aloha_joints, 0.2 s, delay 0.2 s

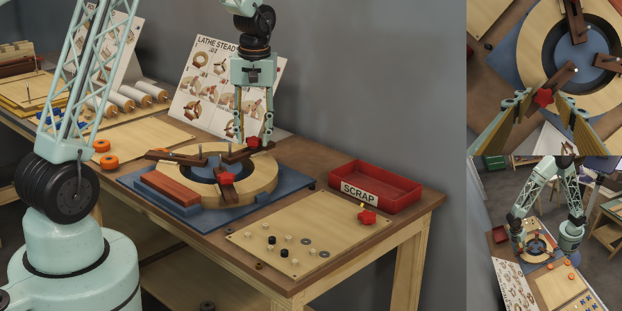R joints 87 22 117 0 41 -34, 65 -627 91, 0 0 -100, 80 60 0, 58. Torso joints 10. Camera -1154 538 827, 67 -60 -43, -67 -74 -1
[1.517, 0.385, 2.042, 0.007, 0.715, -0.592, 0.33, 0.010]

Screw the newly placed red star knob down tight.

[1.515, 0.383, 2.045, -0.001, 0.709, -1.227, 0.33, 0.010]
